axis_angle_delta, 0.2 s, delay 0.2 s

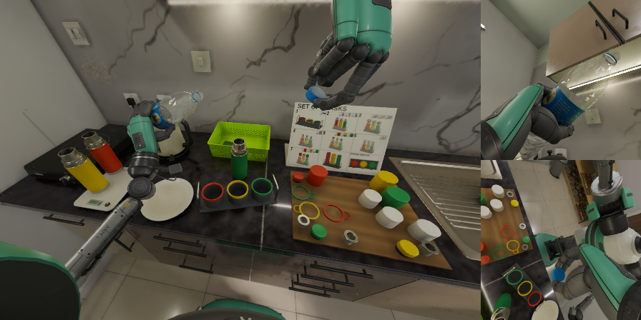R 388 -65 458, 27 33 -91, -79 -47 -40, 23, tips 15 27 124, 23 65 125, 6 66 125, -10 43 56, -22 42 51. L 496 308 336, 100 -2 -4, -5 -35 -94, 44, tips 21 -18 123, 19 -80 125, 3 -74 128, -12 -77 121, -28 -80 109. Base. Head 10 40. Camera 100 15 552, 73 13 -67, 17 -99 -1

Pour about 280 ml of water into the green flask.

right position: 0.0 0.0 0.0; gripper: 0.8; thumb: 0.2 2.0 -0.6; index: -0.2 -1.0 -0.3; middle: 0.0 -0.9 -0.4; ring: 0.0 0.0 0.0; little: 0.0 0.0 0.0
left position: -0.3 -1.1 -1.6; rotation: 0.42 0.14 0.90 8.3; gripper: 2.9; thumb: -0.1 -4.4 -1.6; index: 0.1 1.7 -0.2; middle: 0.1 2.3 -0.8; ring: 0.1 0.5 -0.1; little: 0.0 0.1 0.0
base: 0.0 0.0 0.0
